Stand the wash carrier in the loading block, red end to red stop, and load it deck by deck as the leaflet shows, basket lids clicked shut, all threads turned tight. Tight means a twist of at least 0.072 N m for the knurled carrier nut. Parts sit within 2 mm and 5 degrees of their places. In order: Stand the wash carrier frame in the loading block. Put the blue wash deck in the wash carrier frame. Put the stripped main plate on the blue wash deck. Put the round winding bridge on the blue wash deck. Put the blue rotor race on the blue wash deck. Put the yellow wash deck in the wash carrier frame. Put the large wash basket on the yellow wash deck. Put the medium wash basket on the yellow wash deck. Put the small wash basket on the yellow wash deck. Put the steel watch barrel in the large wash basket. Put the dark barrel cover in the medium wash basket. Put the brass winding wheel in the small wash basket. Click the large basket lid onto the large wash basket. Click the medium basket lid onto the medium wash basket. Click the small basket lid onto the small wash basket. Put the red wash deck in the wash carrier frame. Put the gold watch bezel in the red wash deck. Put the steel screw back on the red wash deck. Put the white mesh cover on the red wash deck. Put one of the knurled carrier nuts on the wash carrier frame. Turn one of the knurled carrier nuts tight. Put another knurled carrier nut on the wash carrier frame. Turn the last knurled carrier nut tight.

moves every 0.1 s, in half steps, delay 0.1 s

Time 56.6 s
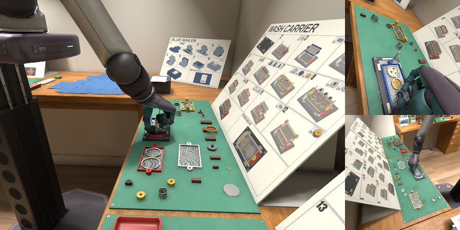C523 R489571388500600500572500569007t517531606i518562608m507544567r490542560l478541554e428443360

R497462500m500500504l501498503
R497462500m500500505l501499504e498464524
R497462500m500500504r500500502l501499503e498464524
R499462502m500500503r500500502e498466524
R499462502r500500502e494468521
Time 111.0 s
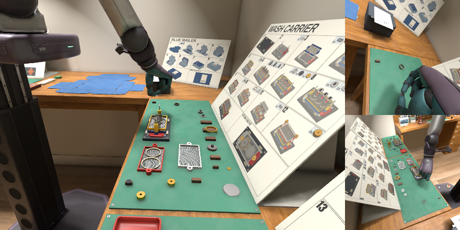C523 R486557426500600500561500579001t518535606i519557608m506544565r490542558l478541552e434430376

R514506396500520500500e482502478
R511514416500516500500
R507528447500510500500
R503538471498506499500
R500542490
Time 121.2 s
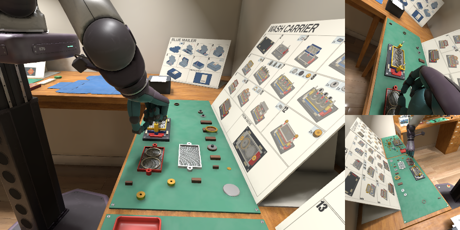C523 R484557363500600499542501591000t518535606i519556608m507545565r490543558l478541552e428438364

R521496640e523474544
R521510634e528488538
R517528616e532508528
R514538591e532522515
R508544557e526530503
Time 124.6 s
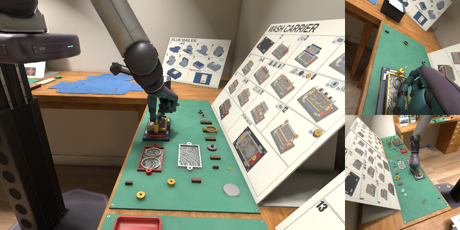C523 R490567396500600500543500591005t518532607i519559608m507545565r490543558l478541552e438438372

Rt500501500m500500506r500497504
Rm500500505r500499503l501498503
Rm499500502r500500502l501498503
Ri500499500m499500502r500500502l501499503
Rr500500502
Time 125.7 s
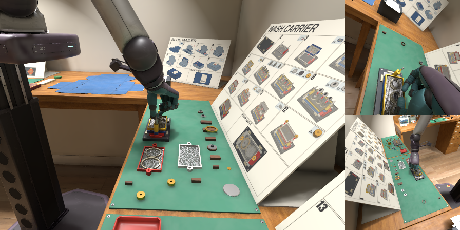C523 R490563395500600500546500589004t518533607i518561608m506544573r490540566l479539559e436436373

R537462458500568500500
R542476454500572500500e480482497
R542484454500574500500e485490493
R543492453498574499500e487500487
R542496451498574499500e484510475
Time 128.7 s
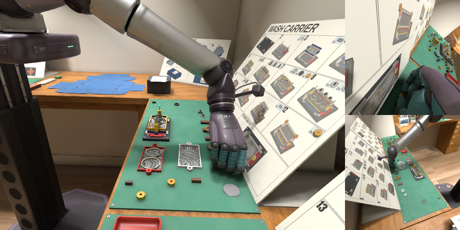C523 R535576348500600500510500401004t518533607i518561608m506544574r490540566l479539559e451480374

R498508499
R498506499
hold
hold
hold
Rt500505500i501496501
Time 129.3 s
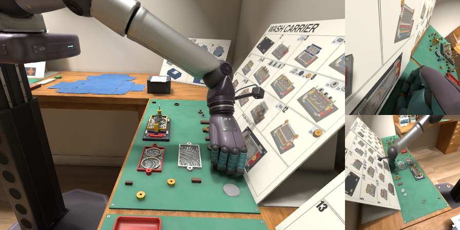C523 R535577348500600500510500401004t518533606i518560607m506544574r490540566l479539559e451482374

hold
R497504500501498498500i501496501
R497504503i500495500
Rt500497500i499500500
R497504503500500500500t500499499i500498499m500500498r500500498l500501499
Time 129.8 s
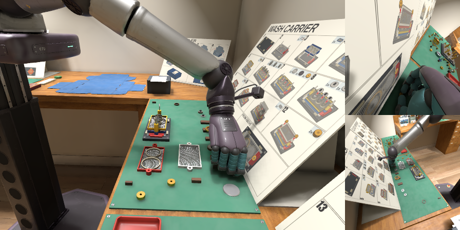C523 R535576347501600500511500401000t518537607i519556608m506544574r490540566l479539559e451481374

Rt500500498i500499499m500500497r500500497l501501498
Rt500501499i500498499m500500497l501500497
Ri500498500m500500497r500500497l500500497
Rm500500497r500501498
Rl500501499
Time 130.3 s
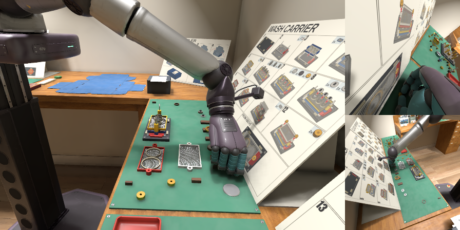C523 R535577347501600499510499401000t518536606i519555607m506544570r490540562l479539556e451481374

Rr500501499
Rt500502500m500500499
R496496505
R496488505
R497480503
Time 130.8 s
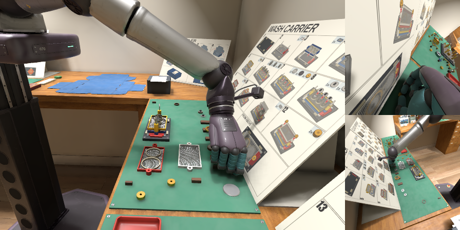C523 R535577348501600500510499401000t517536606i519555607m506544568r490541561l479540555e451481374

R497474500
R497480500
R497488500
hold
hold
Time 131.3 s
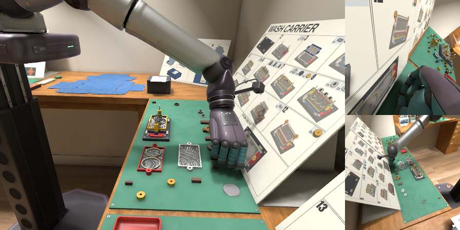C523 R535573348501600500510500401000t517536606i519555608m506544568r490541561l479540555e451478373

hold
R495486503500496500500
R489472507500488500500
R477460520500470500500
R461454533500452500500
R448456543500438500500
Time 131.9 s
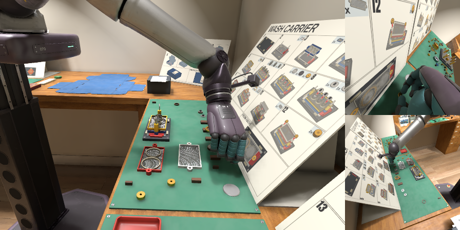C523 R533569350501600500521500402000t517536606i519555608m506544568r490541561l479540555e448473370

R440460549502430501500
R437468552502426501500e429426451
R437472552502424501500e430436457
R439476554500424500500e432446461
R439478554500424500500t501503499i501497499l500500499e434448467
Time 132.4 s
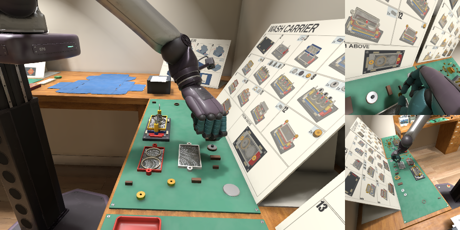C523 R521561360500600500567500426000t517536606i519555608m506544568r490541561l479540555e435456360

R439480554502426501500t501504498m500500499r499501499e438458471
R437484552502426501500i501496498m500500498r499501498l500501498e442460477
R439486551503426500500t500504498m500500497r500501498
R439488551501424498500r500501498l500501498
R440490552500424500500
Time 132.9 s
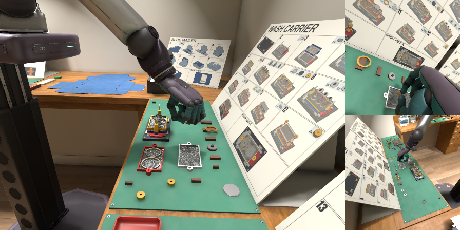C523 R508558371500600500596500472000t518536606i519555608m506544566r490542559l478541553e422446354

R439492554500426500500r500500499
R440496552502426501500
R439498551502426501500
R441502548502428501500
R445510546502434501500e519478528
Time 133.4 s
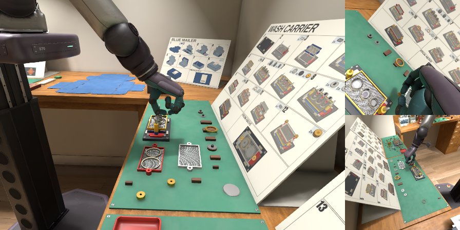C523 R496557382500600500596500527000t518536606i519555608m506544565r490542558l478541552e418436357

R460524534502452501500e520504511
R475536521502470501500e517524495
R490542510t500503499e514540483
R496538502t500502499i500497498m500500501r500500501l501499501e509538482
R497524500m500500502l501499502e506526487
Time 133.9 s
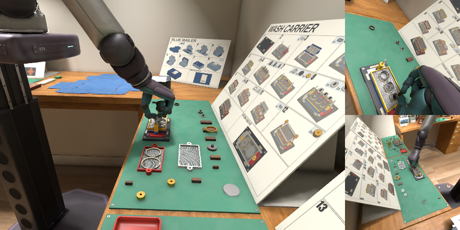C523 R489563388499600500585500553000t517536607i519555608m506544565r490542558l478541552e421437359

R497512500r500499502e502514494
Rm500500502e501504498
hold
hold
hold
R502500501498500499500
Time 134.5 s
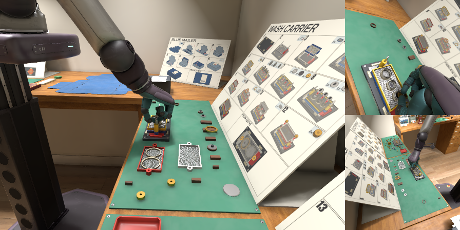C523 R489565388499600500585500553000t517536607i519555608m506544568r490541560l479540554e421440357

hold
R502502501
hold
R499504502
R499506502
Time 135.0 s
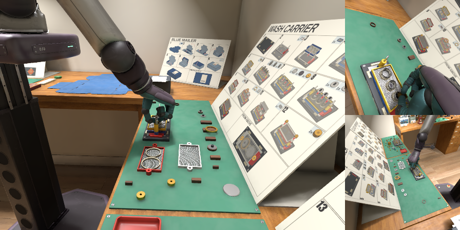C523 R490566388500600500585500553000t517536607i519555608m506544568r490541560l479540554e421440357

hold
Ri500498499
Rt500501500i500499500
Rt500499500i500501500
Rt500496501i500503500
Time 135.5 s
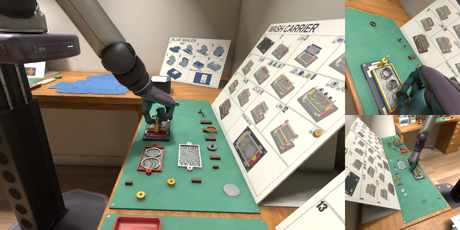C523 R490567388500600500585500553000t517536607i519555608m506544568r490541560l479540554e421441356

Rt500496500i500504500
Rt500498500i499505500m500500502r500500502l500500502
Rm500499503r500500503l500499503
Rm500499504l500498503
Rm500499503r500500502l500499503
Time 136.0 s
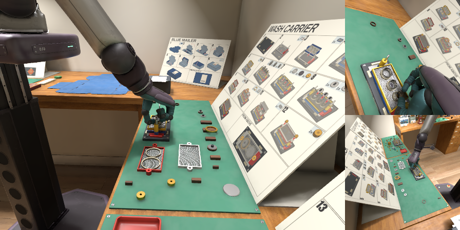C523 R490567388500600500585500553004t517533607i518560608m506543570r490541562l479540556e421441356

Rm500500502r500500502
Rm500500502
Rm500501502r500500502l501500501
Rr500499501
Rr500499501
Rr500499501
R497492500
R497480500
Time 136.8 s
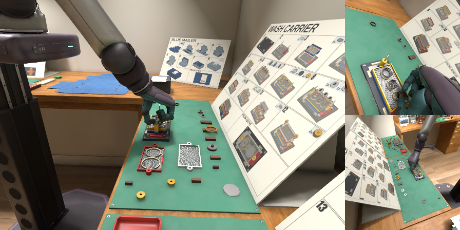C523 R490567388500600500585500553004t517533607i518561608m506543574r490540566l479539559e421441356

R500466500
R503456500
R516456493
R538464482499500502500
R565478470497500503500e560480563
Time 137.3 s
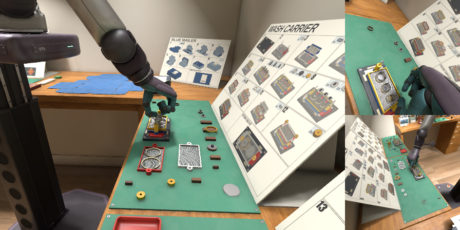C523 R491559387500600500585500553004t517533607i518561608m506543574r490540566l479539559e421435360

R590492462496502505500e579500568
R606506454496502505500e588526566
R611520451496502505500
R610530449496500505500
R603538452496500505500
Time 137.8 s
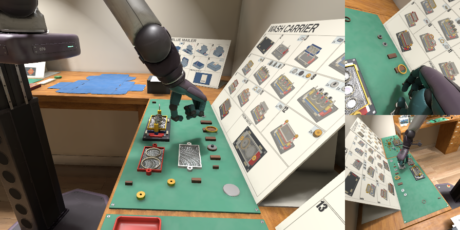C523 R512560378496600498585504552004t517533607i518561608m506543574r490540566l479539559e437436373

R589544459496500505500
R573548466495502503500
R552546477
R528540487
R512528494
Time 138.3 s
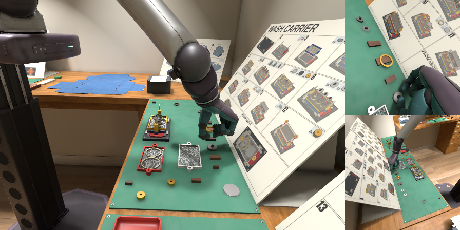C523 R528570370493600495585509551004t517533607i518561608m506543574r490540566l479539559e450454379

R503516497
hold
R497500500500500500500
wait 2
R497502500
R497508500
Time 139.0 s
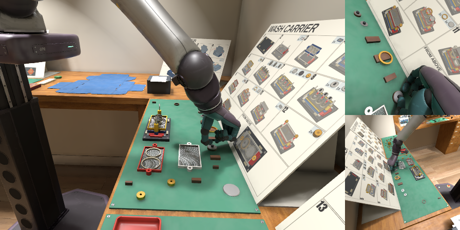C523 R529573369493600495586509551004t517533607i518561608m506543574r490540566l479539559e451458379

R497510500
R498510499
R498506499
hold
hold
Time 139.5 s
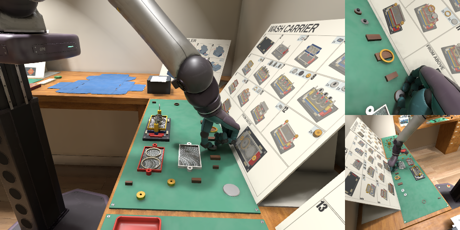C523 R529575369493600495585509551004t517533607i518561608m506543574r490540566l479539559e452460378

Rt500505500i501495500
hold
Ri501495500
Rt500498499i500495500
Rt500497499i500495500
Rt500499499i500499499
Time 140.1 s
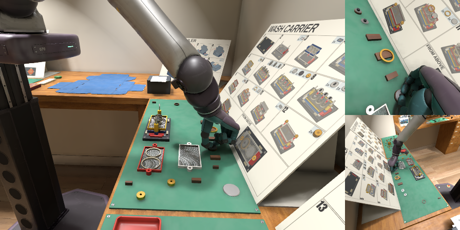C523 R529575369493600495586508551000t517536607i519555608m506543574r490540566l479539559e451460378

Rt501503498i501498497m500500498r500501498l500501498
Rm500500497r500500497l500500497
Rt500504499i500497499m500500497
Rm500500497r500500497l501500497
Rm500500497r500500497
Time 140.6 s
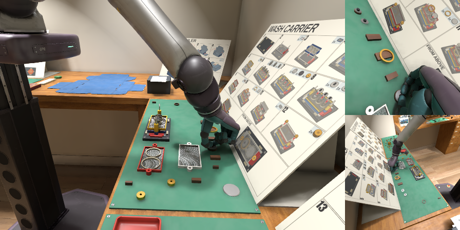C523 R529575369493600495586509551000t518535606i519554607m506544571r490540563l479539557e452460378

R497492500i501496498m500500497l501501498
R497486500m500500497r500500497l500501498
R497478500
R497474500t501504498m500500497l500501498
R497480500m500501498r499501498l500501499
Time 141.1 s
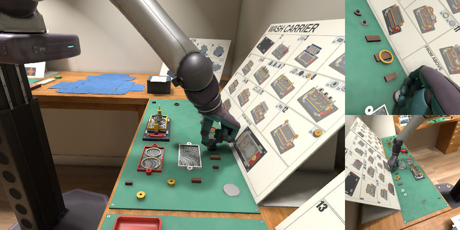C523 R529573369493600495586508551000t517536606i519554608m507544567r491540559l479540554e451458378

hold
hold
Rt500504498m500500499r500502499
hold
hold
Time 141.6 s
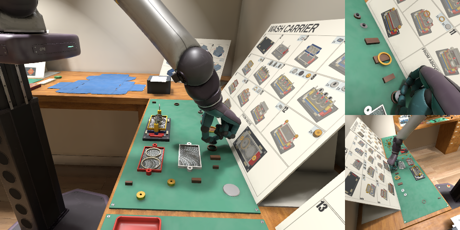C523 R529571369493600495586509551000t518536606i519554608m507545565r490541558l479541552e451457379

R493486505
R487474510
R469460526
R448456543502500501500e478430511
R424458562502498501500
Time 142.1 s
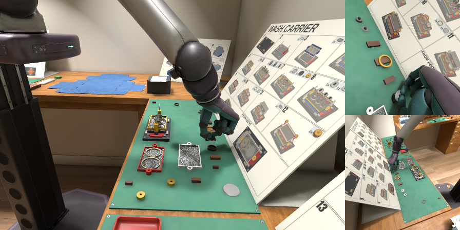C523 R527567371493600495586508551000t518536606i519554608m507544564r490543557l479541552e449452379

R408464577
R397472587
R393480589
R393490589
R396498586
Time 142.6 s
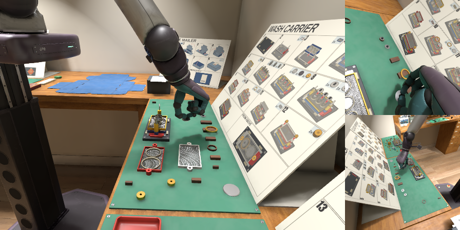C523 R509560387493600496585508552000t518536606i519554608m507544564r490543557l479541552e440435378

R409508576500498503500
R424514562
R448520543
R470524525
R487516510
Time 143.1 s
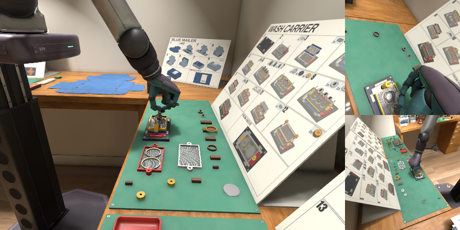C523 R491562402492600495585509552000t518536606i519554608m507544564r490543557l479541552e431432371

R493510505
hold
hold
hold
R497500500500500497500
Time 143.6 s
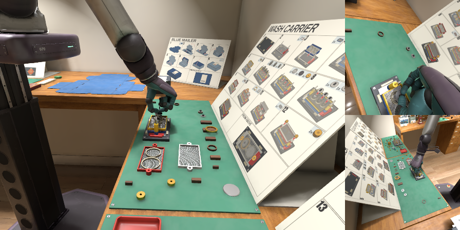C523 R490564403492600496585509552000t518536606i519554608m507544564r490543557l479541552e431435368

hold
R497502500
R500504500
R500508500
R500508500
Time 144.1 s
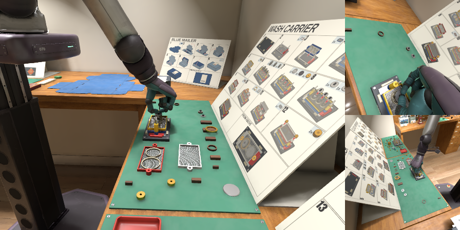C523 R490565403493600496585508553000t518536606i519554608m507544564r490543557l479541552e430436367

R497508500
R497506500
R497508500
R497510500
R497510500
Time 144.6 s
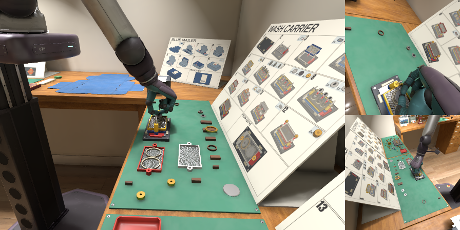C523 R490566403493600496585508552000t518535606i519553607m507544564r490543557l479541552e431438366

R497512500
hold
hold
R497504500
R496500499
R496498499
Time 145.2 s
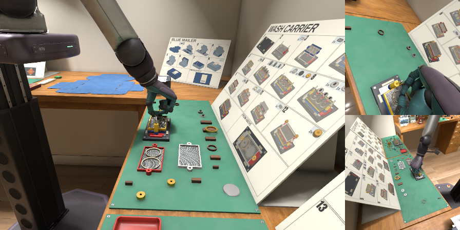C523 R490567403493600496585508552000t518535606i519553607m507544564r490543557l479541552e431438366

R496496499t500503499i500497499
Rt500501500i500499500
Rt500499500i500501500
Rt500496500i500503499
Rt500496501
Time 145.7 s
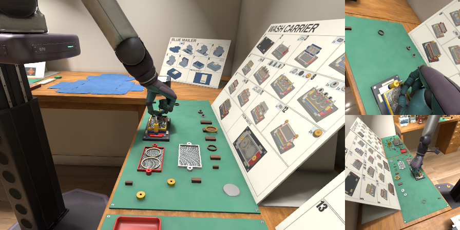C523 R490566403493600496585508552000t517535606i519554607m507544564r490543557l479541552e431438366

Rt500499500i499505500m500500502r500499502l500499501
Ri499504501m500499506l500498503
Rm500499507r500497504l501498503
Ri500502501m500500506r500497504l500499505
Rm500500502r500498504
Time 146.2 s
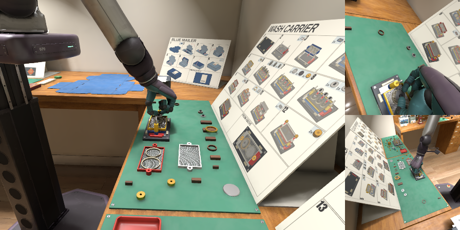C523 R490566403493600496585508552003t517533606i518559607m507543569r490541560l479539555e430438366

Rm500500502r500500502
Rm500500503r500500502l501500502
hold
R500494503r500500502
R506484505r500501501
